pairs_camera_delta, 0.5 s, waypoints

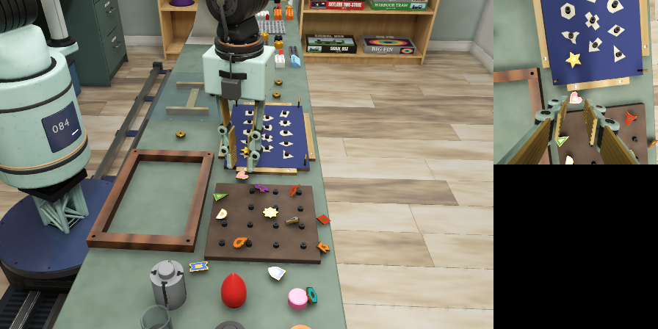R -11 -15 902, 1 80 59, 95 17 -25, 33. Base. Camera 589, 0 -80 -60

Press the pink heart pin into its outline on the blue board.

position x=+1 y=+11 z=+9 rotation rx=-0.5 ry=-0.4 rz=+0.2 | base forward=+0 left=+0 turn_left=+0.0
